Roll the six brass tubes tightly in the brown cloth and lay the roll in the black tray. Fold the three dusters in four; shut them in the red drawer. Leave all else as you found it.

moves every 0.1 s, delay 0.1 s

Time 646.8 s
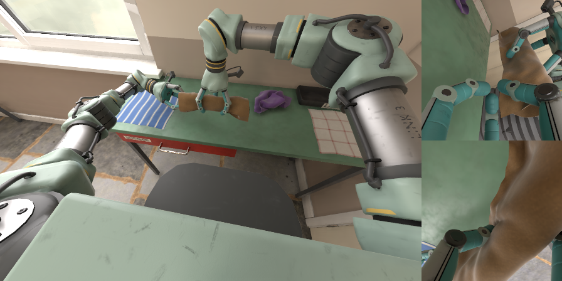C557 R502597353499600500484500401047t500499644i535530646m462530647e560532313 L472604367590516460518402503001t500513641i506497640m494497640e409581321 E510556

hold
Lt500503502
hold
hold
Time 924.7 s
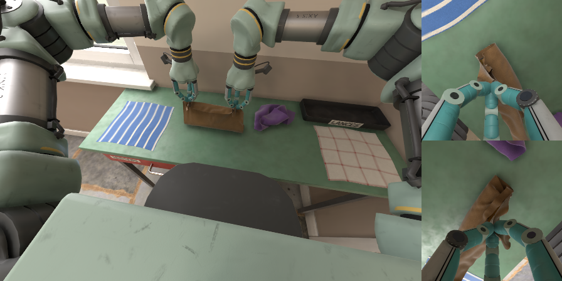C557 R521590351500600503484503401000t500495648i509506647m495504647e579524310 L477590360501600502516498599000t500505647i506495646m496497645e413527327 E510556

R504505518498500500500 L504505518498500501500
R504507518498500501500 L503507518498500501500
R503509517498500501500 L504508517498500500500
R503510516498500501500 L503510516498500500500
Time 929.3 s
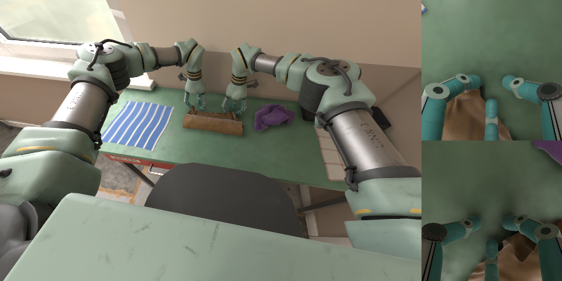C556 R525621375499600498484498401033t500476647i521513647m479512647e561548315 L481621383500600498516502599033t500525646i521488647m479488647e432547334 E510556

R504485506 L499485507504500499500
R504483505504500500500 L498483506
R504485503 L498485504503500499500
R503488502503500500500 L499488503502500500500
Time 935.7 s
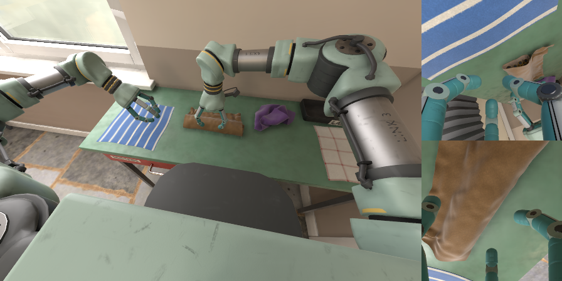C556 R499610348499600498482498402092t500421647i536520647m464521647e562538317 L441605352563577490516500599033t500525646i521488647m479488647e369554295 E510556

R501508498
R501511498
R501513498
R500513498
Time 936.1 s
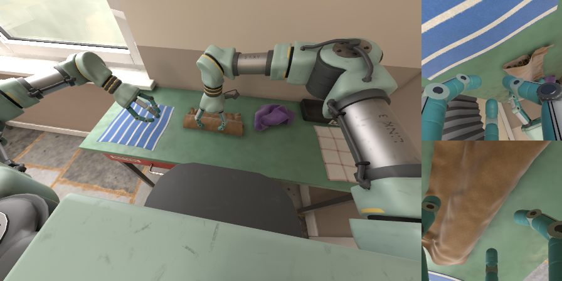C556 R499613347499600498482498402092t500421647i536520647m464521647e562539317 L441605352563577490516500599033t500525646i521488647m479488647e369554295 E510556

R500514497
R500514497
R500514498
R501514498
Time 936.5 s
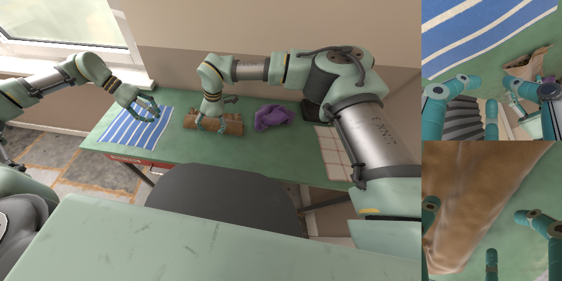C556 R499617347499600498482498402092t500421647i536520647m464521647e562542318 L441605352564577490516500599033t500525646i521488647m479488647e369554295 E510556

R501512499
R501509499
R501505499
hold
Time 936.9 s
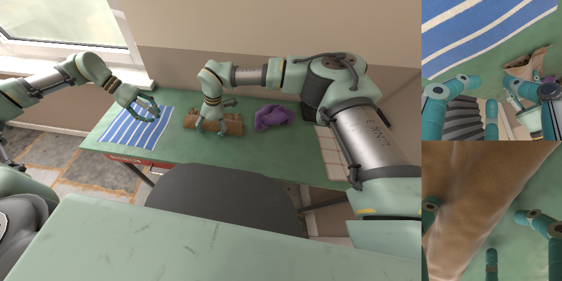C556 R499621347499600498482498402092t500421647i536520647m464521647e561545318 L441605352563577490516500599033t500525646i521488647m479488647e369554295 E510556

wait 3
R500498498
R500498497
R500498495
R500499494
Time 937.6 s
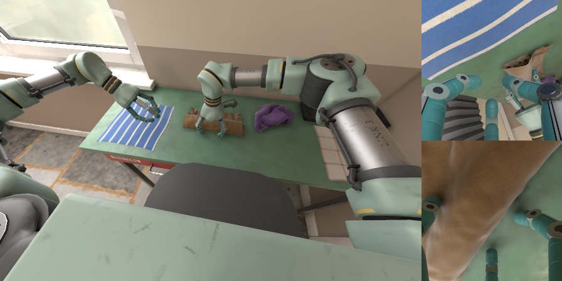C556 R499622347499600498482498402092t500421647i536520647m464521647e561546318 L441605352564577490516500599033t500525646i521488647m479488647e369554295 E510556

R500499493
R500499493
R500499493
hold
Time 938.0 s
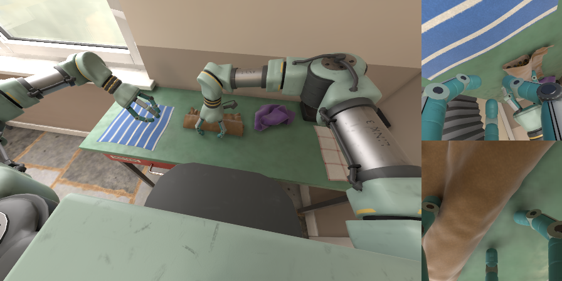C556 R499622345499600498482498402092t500421647i536520647m464521647e562546318 L441605352564577490516500599033t500525646i521488647m479488647e369554295 E510556

R500498496
hold
hold
hold
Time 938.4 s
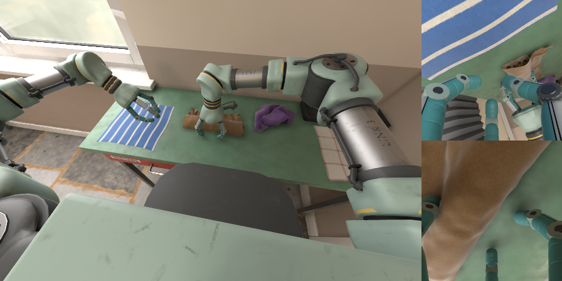C556 R499622344499600498482498402092t500420646i536520647m464521647e562546318 L441605352564577490516500599033t500525646i521488647m479488647e369554295 E510556

hold
hold
R501499497
R500499494
R500499491
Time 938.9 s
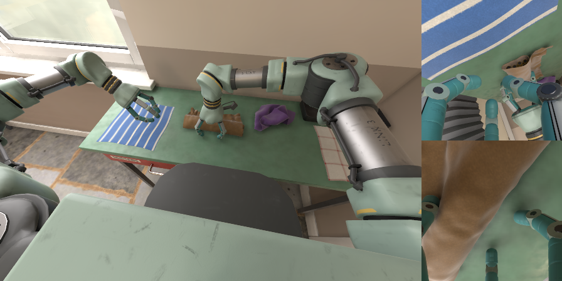C556 R499622344499600498482498402092t500420646i536520647m464521647e562546318 L441605352564577490516500599033t500525646i521488647m479488647e369554295 E510556

R499499489
R499499488
R499499487
R499499487
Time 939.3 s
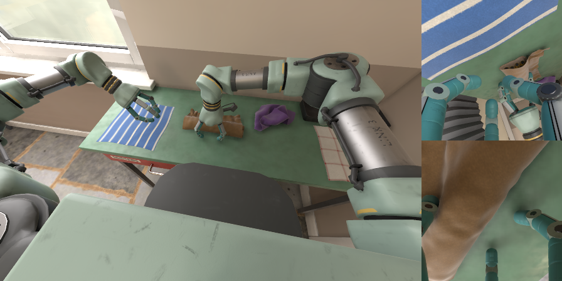C556 R498622341499600498482498402093t500419646i536520647m464521647e563546318 L441605351564577490516500599033t500525646i521488647m479488647e369554295 E510556

R498499486
R498499486
R498499487
R499499489
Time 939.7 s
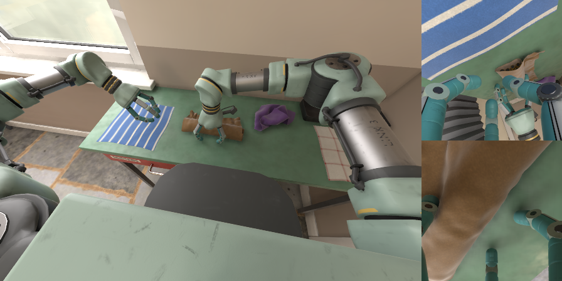C556 R498622338499600498482498402093t500419646i536520647m464521647e563545318 L441605352564577490516500599033t500525646i521488647m479488647e369554295 E510556

R499499491
R500499493
hold
hold
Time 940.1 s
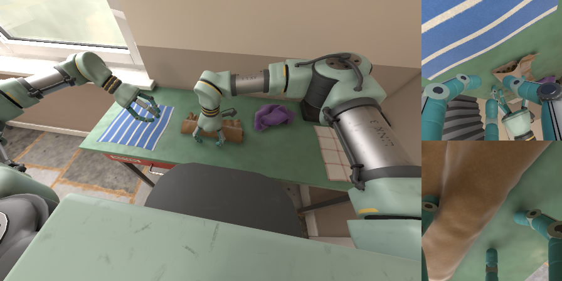C556 R497622335499600498482498402093t500419646i536520647m464521647e564545318 L441605352564577490516500599033t500525646i521488647m479488647e369554295 E510556

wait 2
R500498500
R500498502
R499497503
R497497503
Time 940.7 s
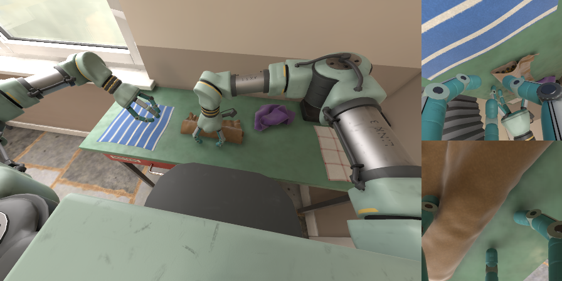C556 R497622335499600498482498402093t500419646i536520647m464521647e563545318 L441605352563577490516500599033t500525646i521488647m479488647e369554295 E510556

R496498501
R496499499
R497500497
R498500496
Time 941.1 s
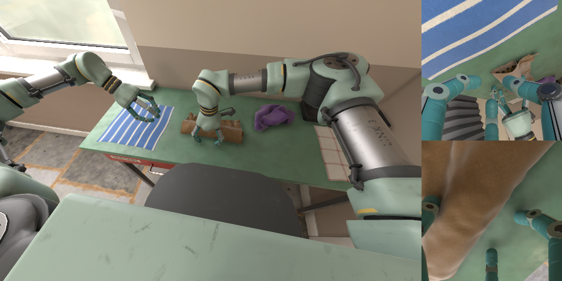C556 R496622336499600498482498402092t500420646i536520647m464521647e562545318 L441605352564577490516500599033t500525646i521488647m479488647e369554295 E510556

hold
hold
hold
hold
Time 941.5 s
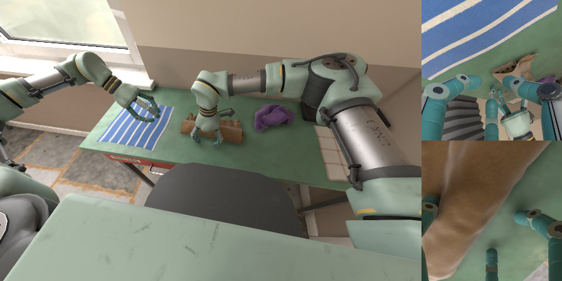C556 R495622335499600498482498402093t500419646i536520647m464521647e562546318 L441605352563577490516500599033t500525646i521488647m479488647e369554295 E510556

B496500500
B483500500
B467500500
B453500500
B447500500
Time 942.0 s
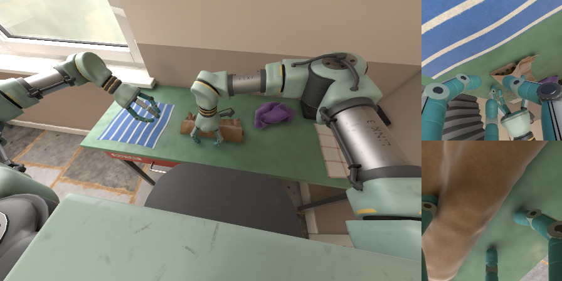C557 R495622332499600498482497402094t500418645i536520647m464521647e561545313 L440606348563577490516501599033t500525646i521488647m479488647e368554290 E510556

Rt500502501 B450500499
B462500499
B480500500
hold
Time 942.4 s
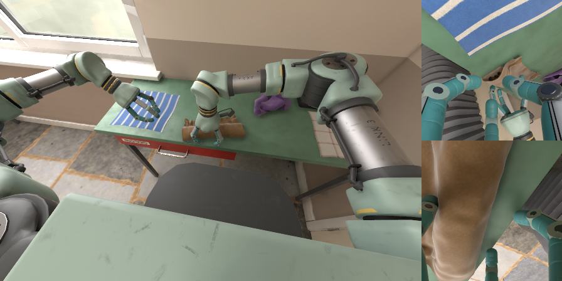C556 R500625332499600499481499402093t500419646i536520647m464521647e566550316 L445608349564577490516499599033t500525646i521488647m479488647e374558295 E510556

hold
hold
hold
hold
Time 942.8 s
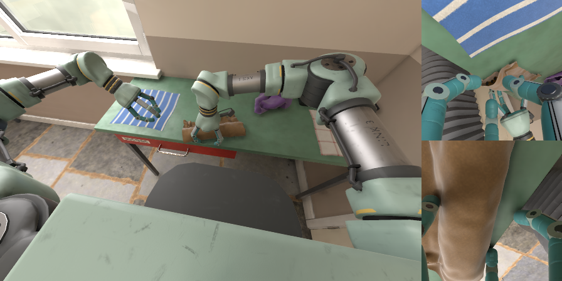C556 R500626333499600497481497402092t500420646i536520647m464521647e566550315 L445610350563577489516500599033t500525646i521488647m479488647e374558294 E510556

hold
hold
hold
hold
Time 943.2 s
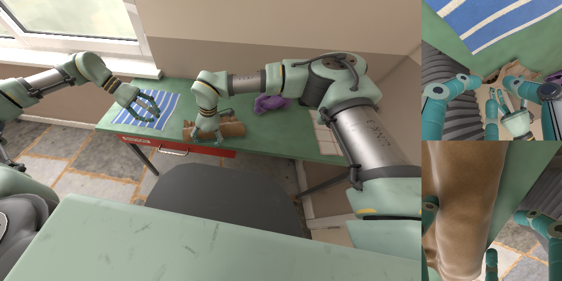C556 R500626333499600498481498402092t500420646i536520647m464521647e566549316 L445609350563577490516500599033t500525646i521488647m479488647e374558295 E510556

hold
hold
hold
hold
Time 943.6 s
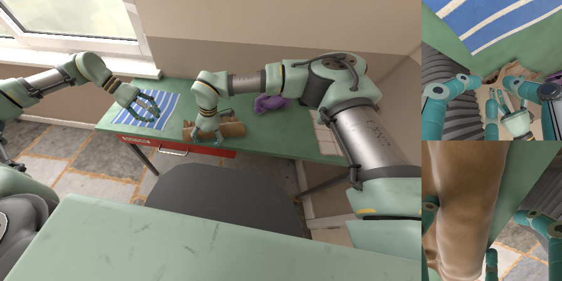C556 R500626333499600498481498402092t500420646i536520647m464521647e566549315 L445609350563577490516500599033t500525646i521488647m479488647e374558294 E510556

R503499499500498500500
R505499500500496500500
R508499500501493500500
R510498500501491500500
R511498500501490500500
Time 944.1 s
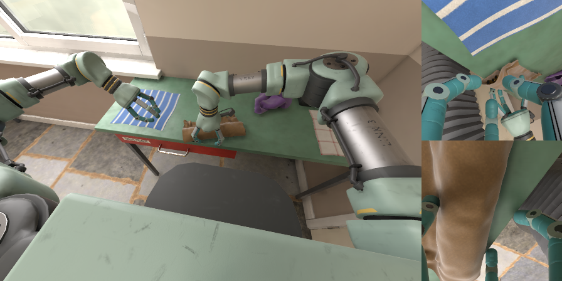C556 R501626333499600498485498401092t500420646i536520647m464521647e567549315 L445609350563577490516500599033t500525646i521488647m479488647e374558294 E510556

R511498501501489500500
R510499503501488500500
R508499504501488500500
R506499506501488500500
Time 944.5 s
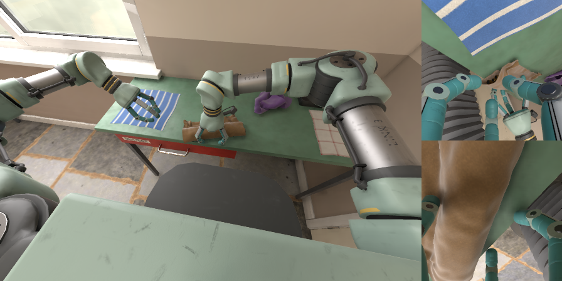C556 R504626334500600499496499400092t500420646i536520647m464521647e569548315 L445609350563577490516500599033t500525646i521488647m479488647e373558294 E510556

R504499507500489500500
R503499506500490500500
R502499505500492500500
hold
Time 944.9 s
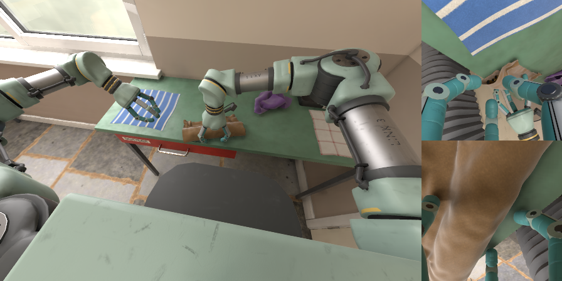C556 R505626336500600499509499400092t500420646i536520647m464521647e570547315 L445609350563577490516500599033t500525646i521488647m479488647e373558294 E510556

hold
R501499499500499500500
hold
hold
hold
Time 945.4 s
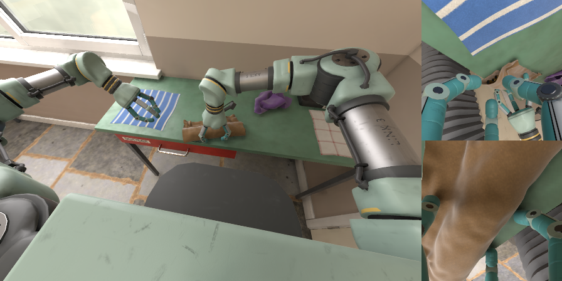C556 R505626337500600499513499401092t500420646i536520647m464521647e570547315 L445609350563577490516500599033t500525646i521488647m479488647e374558294 E510556

Rt500512501
hold
Rt500512500
Rt500510499
hold
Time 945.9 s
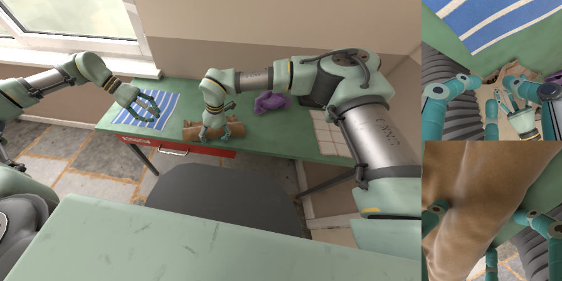C556 R505626337500600499513499401084t500432647i536520647m464521647e570547315 L445609350563577490516500599033t500525646i521488647m479488647e374558294 E510556

hold
Rt500501500
R501498499
hold
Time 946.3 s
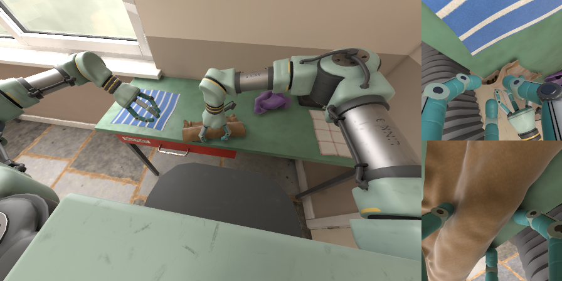C556 R505626337500600499513499401080t500438647i536520647m464521647e570547315 L445609350563577490516500599033t500525646i521488647m479488647e374558294 E510556

hold
Rt500506500
hold
hold
hold
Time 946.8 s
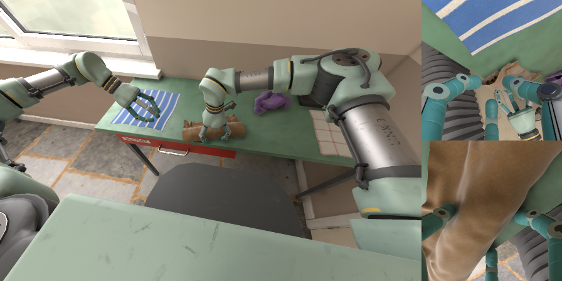C556 R505626337500600499513499401078t500441647i536520647m464521647e570547315 L445609350563577490516500599033t500525646i521488647m479488647e374558294 E510556

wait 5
R500499499500501500500
R500499499500503500500
R499499499500505500500
R499499498500507500500
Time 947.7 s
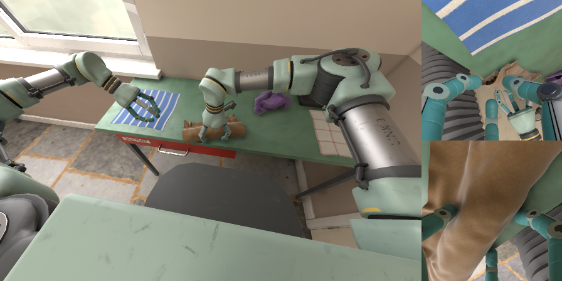C556 R505626337500600499512499401077t500442646i536520647m464521647e570547315 L445609350563577490516500599033t500525646i521488647m479488647e373558294 E510556

R499499498500509500500
R499499498500509500500
R499499498500509500500
R499499498500509500500
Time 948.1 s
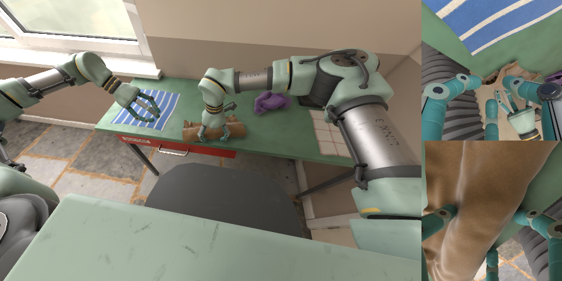C556 R505626337500600499504499400078t500442646i536520647m465522647e569547315 L445609350563577490516500599033t500525646i521488647m479488647e374558294 E510556

R498499497500510500500
R498499495500510500500
R498499494500510500500
R498499494500509500500
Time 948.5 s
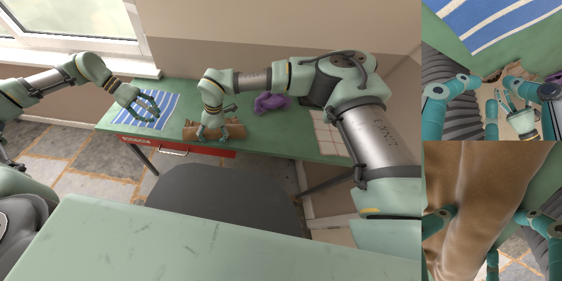C556 R504626336500600499494499400078t500442646i536520647m465522647e569548315 L445609350563577490516500599033t500525646i521488647m479488647e374558294 E510556

R498499494500509500500
R497499494500509500500
R498499494500508500500
R498499495500506500500
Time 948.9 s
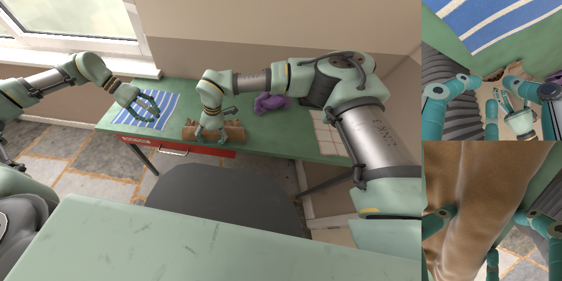C556 R503626335500600499484499401078t500442646i536520647m465522647e569548315 L445609350563577490516500599033t500525646i521488647m479488647e373558294 E510556

R499499496500504500500
hold
hold
R501499499
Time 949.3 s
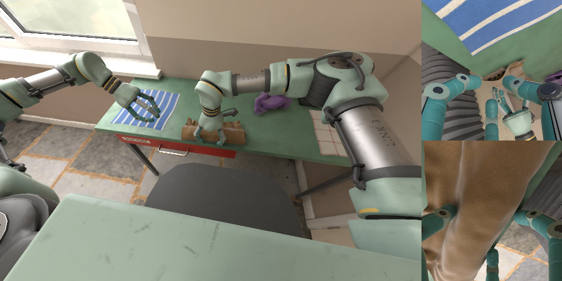C556 R503626334500600500479500402078t500442646i536520647m465522647e568549315 L445609350563577490516500599033t500525646i521488647m479488647e374558294 E510556

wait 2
Rt500490500
hold
Rt500490500
Rt500492500
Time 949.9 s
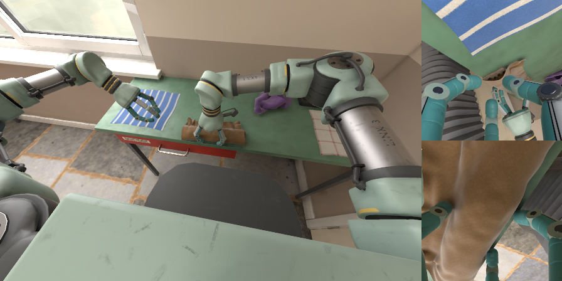C556 R503626334500600499479499402083t500433647i536520647m464522647e568549315 L445609350563577490516500599033t500525646i521488647m479488647e374558294 E510556

Rt500493500
hold
Rt500497500
hold
hold
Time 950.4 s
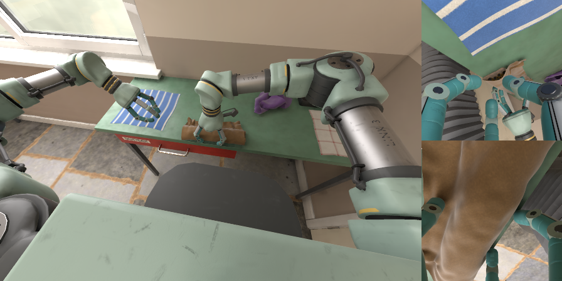C556 R503626334500600499479499402089t500425647i536520647m464522647e568549315 L445609350563577490516500599033t500525646i521488647m479488647e374558294 E510556

R501499497
R500499496500499500500
R500499493500498500500
R500499491500497500500
R500499490501497500500
